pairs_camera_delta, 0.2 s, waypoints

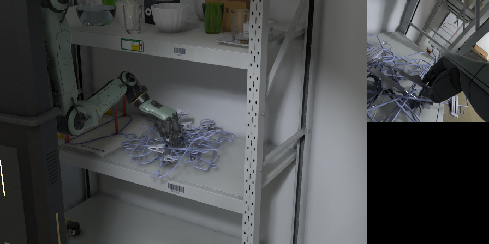R -51 60 2159, 19 92 33, 89 -2 -45, 2, tips 19 44 148, 31 65 150, 8 66 149, -14 52 67. Base. Camera 901, -1 -94 -35

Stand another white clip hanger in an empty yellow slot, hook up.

position x=-12 y=-9 z=-3 rotation rx=+3.1 ry=+4.8 rz=+5.9 grip=-2 thumb thumb_x=+2 thumb_y=+22 thumb_z=-8 index index_x=-3 index_y=-13 index_z=-5 middle middle_x=-1 middle_y=-10 middle_z=-5 ring ring_x=+0 ring_y=+0 ring_z=+0 | base forward=+0 left=+0 turn_left=+0.0
